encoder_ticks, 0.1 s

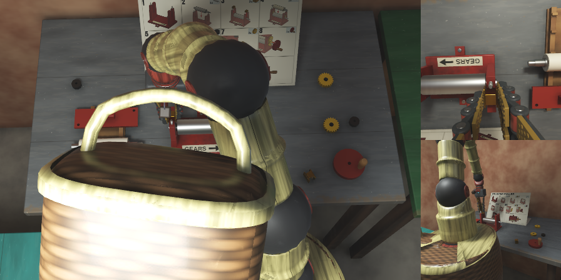R joints -12 16 17 112 0 35 24, 507 105 161, -1 0 -100, 21 98 0, 19. Torso joints 244. Base. Camera -95 162 1414, 37 -10 -92, -25 -97 0
1908,2233,2240,3327,2048,2444,2325,19,244,0,0,2048

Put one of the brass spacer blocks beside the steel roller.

1907,2234,2242,3328,2047,2438,2326,10,246,0,0,2048
